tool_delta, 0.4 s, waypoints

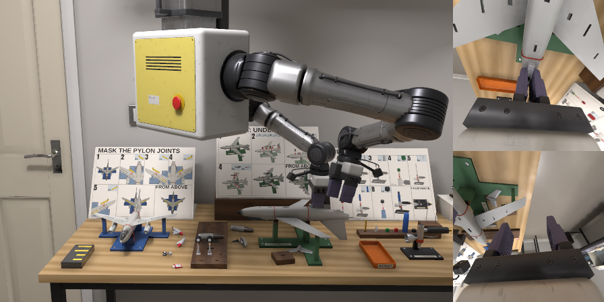R 341 412 1276, -24 96 -16, 31 -8 -95, 62. L 312 491 1444, -3 100 0, 1 0 100, 8. Base. Camera 643, 0 21 98, 100 0 0

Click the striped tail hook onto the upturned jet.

R499500500500499500500 L500500504500500500492 B500500500
